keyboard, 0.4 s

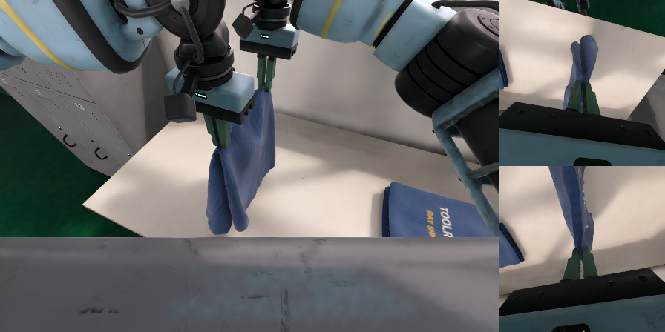R 37 246 440, -2 100 -5, -91 0 42, 7. L -51 245 253, 2 100 5, -91 0 41, 6. Base. Head 0 52. Camera 1432, 0 79 62, 100 0 0

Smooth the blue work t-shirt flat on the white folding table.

R> a1 r20 s1 L> r20
